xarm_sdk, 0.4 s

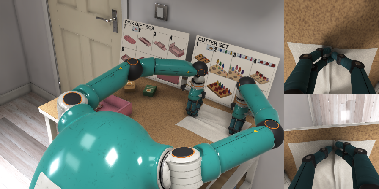R 631 -189 18, 0 0 -100, -100 5 0, 8, tips 0 -7 146, 12 18 147, -12 17 146. L 639 30 15, -1 0 -100, 100 -5 -1, 0, tips 0 8 143, 12 -9 145, -12 1 144. Base. Camera -496 -550 897, 67 53 -53, 62 -78 0
right.set_servo_cartesian([630.7, -188.6, 17.7, -180.0, -0.1, -93.1])
right.set_gripper_position(51)
right.move_thumb(0.0, -7.1, 146.4)
right.move_index(11.5, 18.2, 146.8)
right.move_middle(-11.5, 16.9, 146.5)
left.set_servo_cartesian([638.7, 30.5, 15.2, -179.6, -0.1, 87.0])
left.set_gripper_position(0)
left.move_thumb(0.0, 8.2, 142.6)
left.move_index(11.5, -9.5, 144.8)
left.move_middle(-11.5, 0.9, 144.5)
base.move(0.0, 0.0, 0.0)

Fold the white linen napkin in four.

right.set_servo_cartesian([628.8, -188.4, 11.8, -180.6, -0.2, -92.9])
right.set_gripper_position(0)
right.move_thumb(0.0, 13.4, 135.3)
right.move_index(11.5, 2.0, 140.5)
right.move_middle(-11.5, 1.4, 141.0)
left.set_servo_cartesian([639.0, 30.6, 10.2, -179.6, -0.2, 87.0])
left.move_thumb(0.0, -4.4, 136.3)
left.move_index(11.5, 2.7, 140.1)
left.move_middle(-11.5, 11.7, 139.1)
base.move(-0.1, 0.0, 0.0)
